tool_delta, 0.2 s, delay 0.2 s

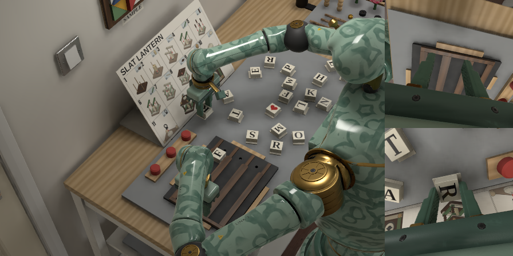R -35 1385 1252, -1 100 2, -63 1 -78, 33. L -54 1336 846, 0 100 1, -81 0 59, 44. Base. Camera 1457, -4 76 64, 100 5 0

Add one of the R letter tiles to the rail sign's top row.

R565528495500502584490 L500500500 B500500500
